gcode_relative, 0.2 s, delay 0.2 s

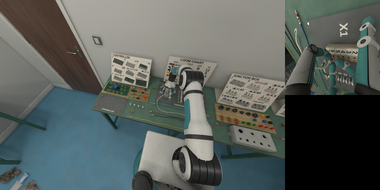R 645 105 898, -35 -1 -94, 44 -89 -15, 16, tips 0 -16 133, 105 -34 136, 9 12 132, -10 14 133, -105 -34 136. Base. Camera 12 206 1760, 53 14 -83, 25 -97 0

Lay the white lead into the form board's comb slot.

G91 G1 X-0.6 Y0.5 Z6.8 A0.0 B0.0 C0.0 S17.4
M100 (index) 1.4 -0.3 -0.2
